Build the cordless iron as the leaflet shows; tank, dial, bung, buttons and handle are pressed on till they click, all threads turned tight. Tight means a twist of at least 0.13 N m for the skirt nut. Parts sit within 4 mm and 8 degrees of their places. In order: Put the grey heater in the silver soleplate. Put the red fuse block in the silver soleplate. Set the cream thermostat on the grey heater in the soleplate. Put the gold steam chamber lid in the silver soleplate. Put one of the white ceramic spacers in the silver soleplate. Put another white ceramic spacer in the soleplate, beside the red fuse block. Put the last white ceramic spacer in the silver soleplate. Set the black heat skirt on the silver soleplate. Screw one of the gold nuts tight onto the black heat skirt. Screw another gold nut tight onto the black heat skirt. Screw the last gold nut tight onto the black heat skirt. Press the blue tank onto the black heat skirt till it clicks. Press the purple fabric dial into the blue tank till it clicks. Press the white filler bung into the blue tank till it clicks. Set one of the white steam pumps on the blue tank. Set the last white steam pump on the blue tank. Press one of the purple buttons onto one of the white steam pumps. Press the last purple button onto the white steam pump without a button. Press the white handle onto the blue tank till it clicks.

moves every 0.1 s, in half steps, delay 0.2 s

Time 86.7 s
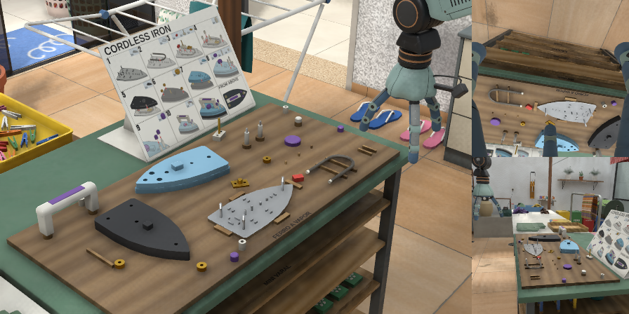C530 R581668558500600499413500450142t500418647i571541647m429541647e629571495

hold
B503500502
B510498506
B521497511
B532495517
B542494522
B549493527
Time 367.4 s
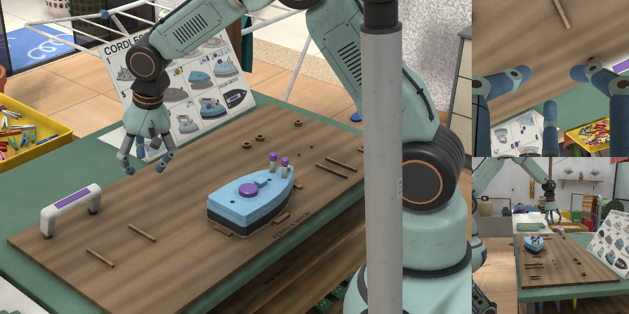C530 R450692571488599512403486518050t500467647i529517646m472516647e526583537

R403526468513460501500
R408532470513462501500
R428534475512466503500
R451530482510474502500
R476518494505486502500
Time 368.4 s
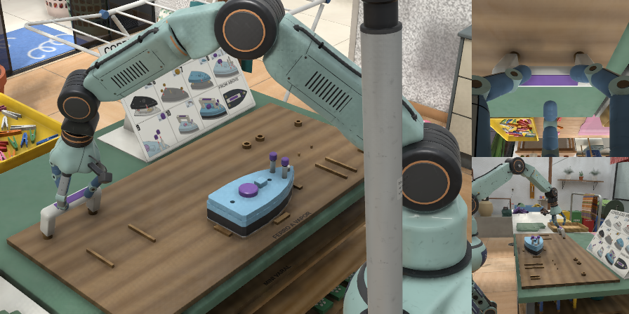C530 R416702559478596519407485467050t500467647i529517646m472516647e506602532

R514504502499500497500
R510508502
R501514503
R497518503
R497520503
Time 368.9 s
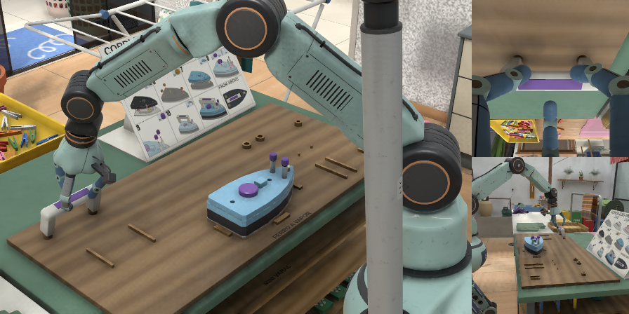C530 R418704559479596518407486467050t500467647i529517646m472516647e506602533

R496520505
R496516505
R498510504
hold
hold
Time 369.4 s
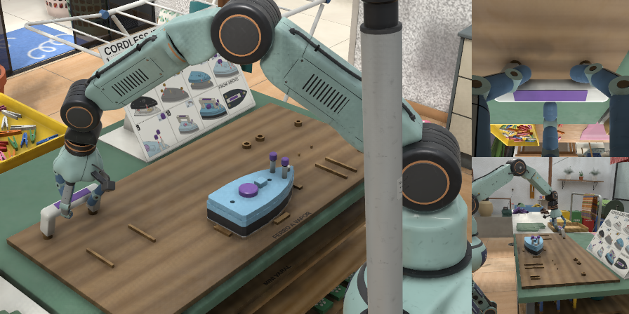C530 R417708560480596518407486467050t500467647i529517646m472516647e504604533

Rt500506500i495497500m505497500
Rt500512500i490494500m510494500
Rt500512500i490494500m510494500
Rt500506500i496498500m501500500
Rt500503498i498499499m504498498
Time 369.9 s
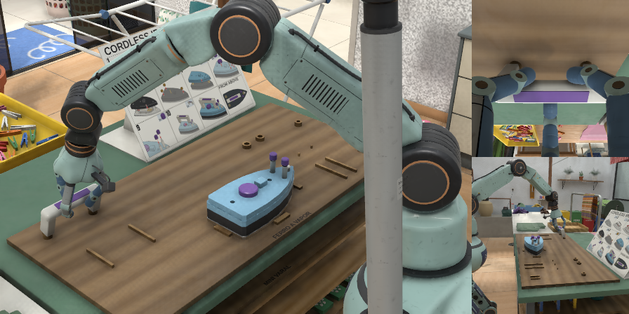C530 R417709560479596518407486467038t500474647i523513647m476514647e504604534

Rt500503498i497499498m506496497
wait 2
R501496498
R502490496
R502486496
R503484497
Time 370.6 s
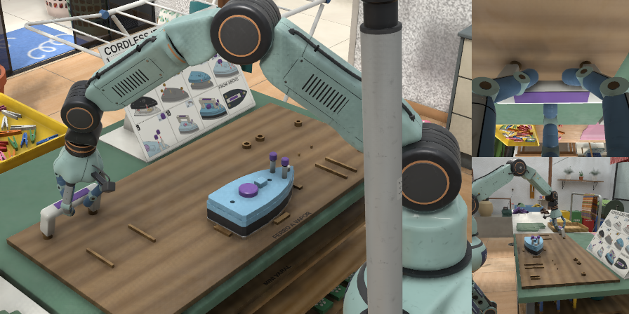C530 R418708560479596518407486467035t500476647i521511646m476514647e504604533

R503484497
R503484497
R503488497
hold
hold
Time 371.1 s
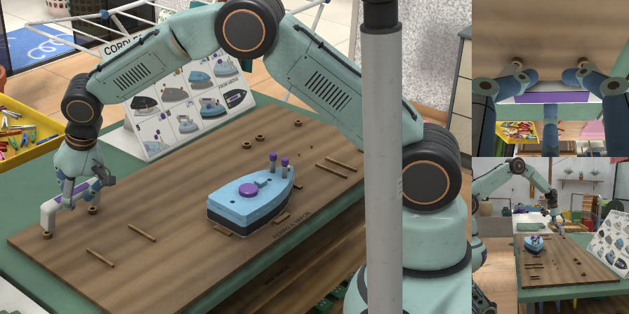C530 R418704559479596518407486467035t500476647i521511646m476514647e506602533

hold
R505480502
R518456504497502497500
R545444507495502496500
R571446512494500495500
R589454516494500493500
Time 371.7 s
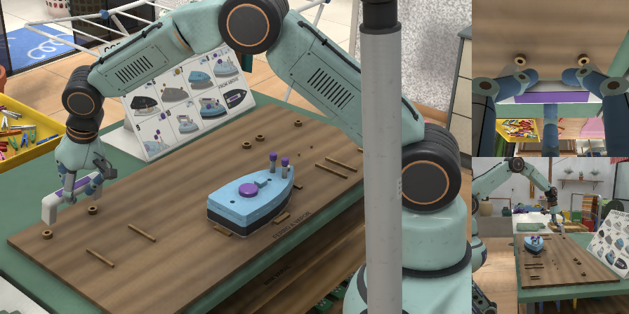C530 R421698560481597517406487468035t500476647i521511646m476514647e511596533

R597464517494500493500
R602472517494500493500
R604478518492502492500
R605484516492502492500
R606488519494500493500
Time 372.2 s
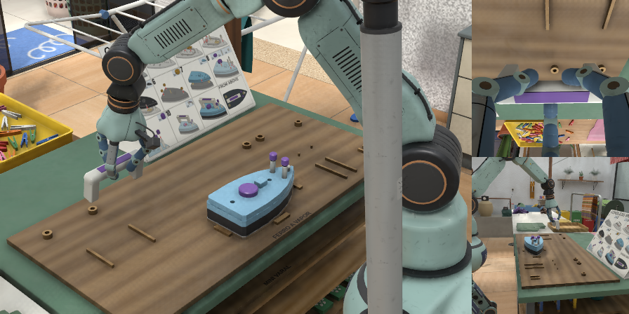C530 R446688564485598512406490468035t500476647i521511646m476514647e529581534

R606490519494500493500
R606492519492502492500
R604496518493500490500
R606498519495500491500
R606500517494502493500
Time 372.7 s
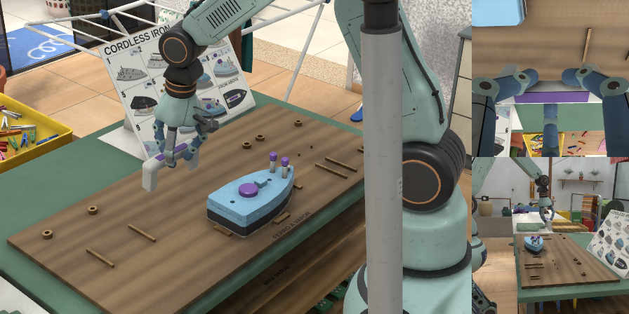C530 R475685569490599506405493470035t500476647i521511646m476514647e546572533

R606504517494502493500
R604508518494500493500
R595516518495500491500
R565528511495500491500
R531538505496500494500
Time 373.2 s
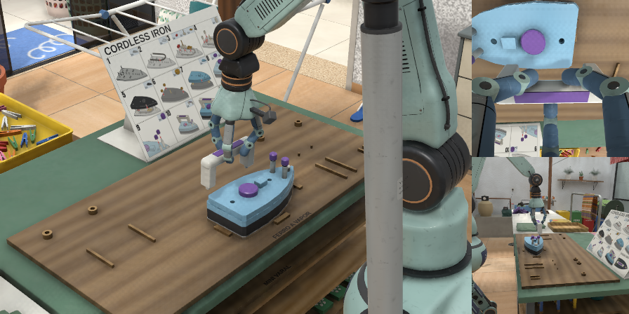C530 R503686573496600501405496470035t500476647i521511646m476514647e558567530

R510526502
hold
R500500500
hold
hold
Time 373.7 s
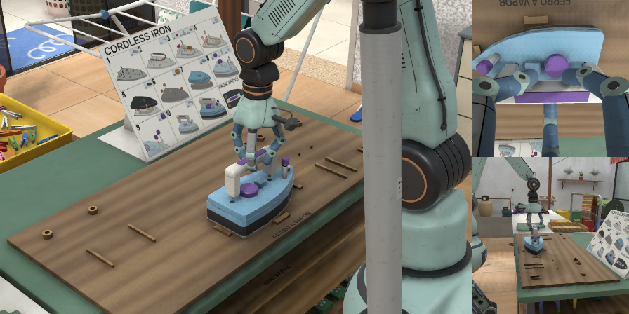C530 R510692574499600498404498470035t500476647i521511646m476514647e556568532

hold
R500504500500502500500
R500510500
R498514499t500503499i498501500m506495498
R498514499
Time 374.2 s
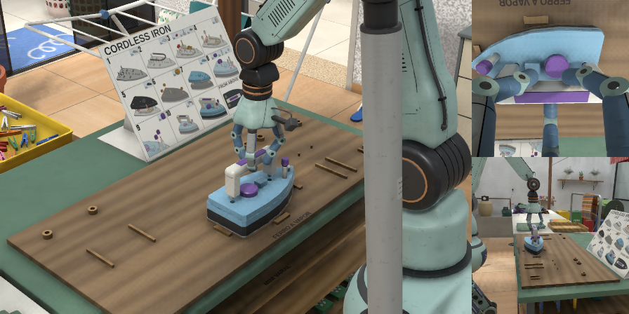C530 R510692574499600499404499471035t500476647i521511646m476514647e556568532

R499514502
R500512500
R500506500
hold
hold
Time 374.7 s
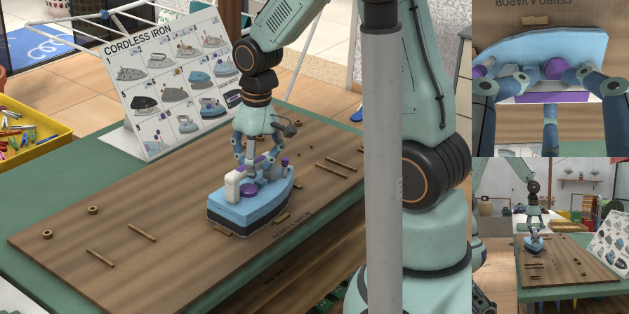C530 R510696574499600499404499471035t500476647i521511646m476514647e554570534

Rt500502499m504497498
Rt500501500i499500500m501499500
Rt500499500i501501500m499501500
Rt500497500i503502500m497501500
Rt500495500i505503500m496502500
Rt500492500i507505500m495502499
Rt500492499i505504500m499501499
Rt500496499i502502500
Rt500499500m501499500
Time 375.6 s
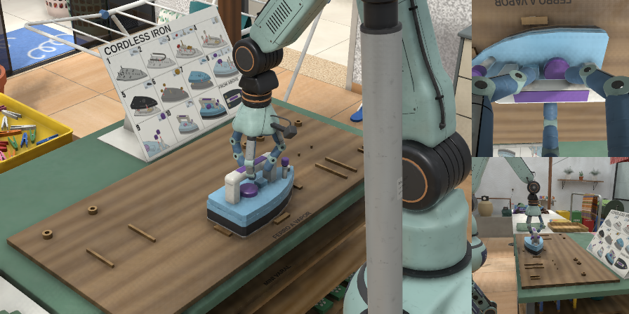C530 R509696574499600499404499471047t500469647i527515646m471517647e554570534

R501492498501500498500t500502500
R499482497502500496500
R497476501t500501500
R493474506
R485484515
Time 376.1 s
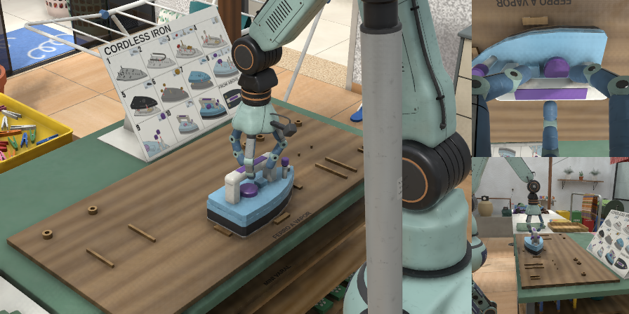C530 R509694574500600499404500471048t500468646i528516646m472516647e554569533

R477494523
R480502520
R489504510
R497508503
R498510499
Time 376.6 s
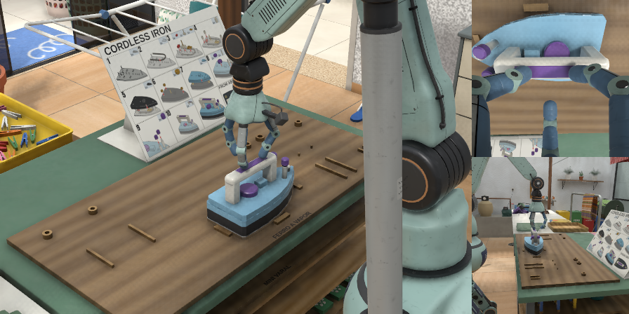C530 R505691578501600499404500471048t500468646i528516646m472516647e553570535

R500514500
R500518500i500500501
R500522500i500500501m502499500
R500526500t500502500i498499500m504498499
Rm504498499
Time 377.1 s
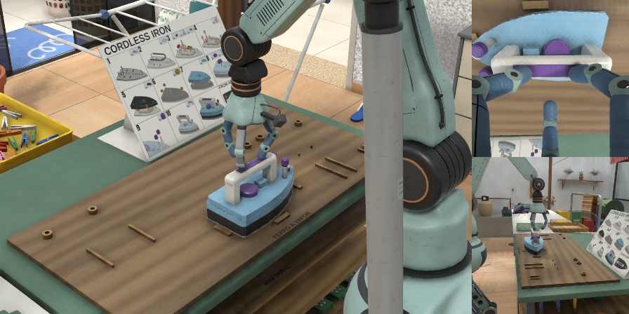C530 R505692578501600499404501471048t500468646i528516645m472516647e552570536

hold
R497524501
hold
R497522501
R497514501t500500501i499499501m499501500
R498502499t500498501i501500502m496502500
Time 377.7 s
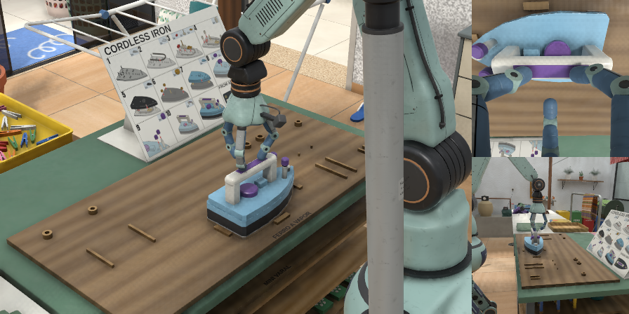C530 R505692578502600499404501471045t500469645i528517645m476514646e551571536

R501494498t500497501i502501502m494503501
R504490495t500497501i503502502m495503501
R515490485
R526496476i501501500
R522508481
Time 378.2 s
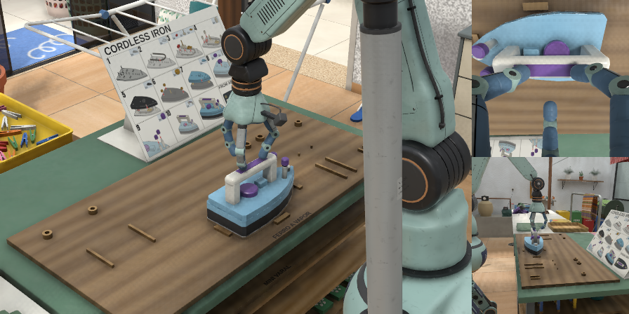C530 R506691577501600499404500471053t500465647i530517647m470517647e554569534

R510520491
R502526496
R500528500
R500518500
hold
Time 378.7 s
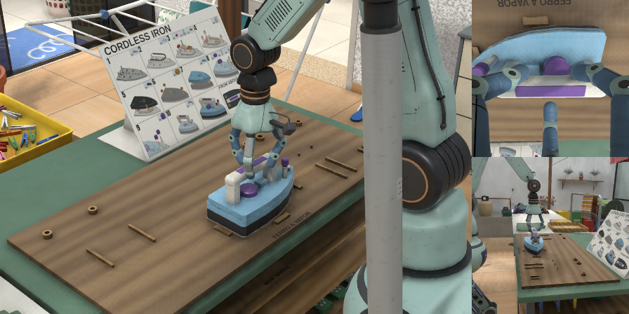C530 R509695574501600499404500471054t500465647i530518647m470517647e554569533

hold
Rt500506500i495497500m506497500
Rt500512500i490494500m511494500
Rt500512500i490494500m511494500
Rt500503500i495497500m502499500
Rt500502498i497499498m505497497
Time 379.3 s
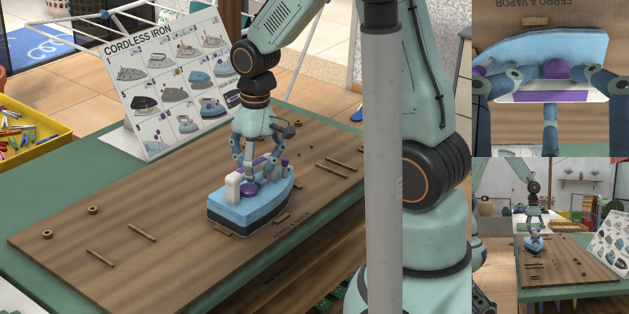C530 R509696574501600499404500471044t500470647i527516647m474515647e553570534

hold
Rt500506498i495498498m509494497
R500498500
R500496500
R500496500i495499499m508495497
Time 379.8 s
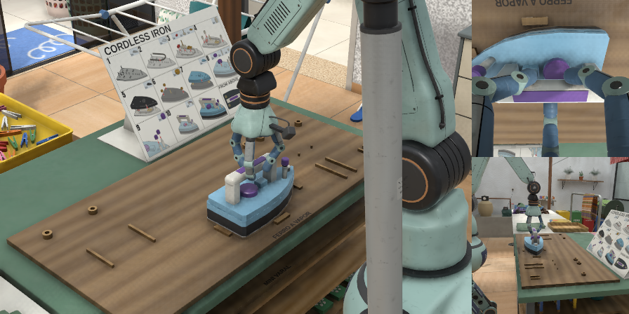C530 R509696574501600499404500471036t500475646i523512646m476514647e553570535

R500494500i495500499
Rm508494497
Ri494500498m509494496
Rt500505498m510493496
Ri494500498
Rt500504499i495500499m507495497
Rt500501500i498500500m502498499
Rt500499500i501501500m499501500
Rt500497500i503502500m497502500
Rt500495500i505503500m496503500
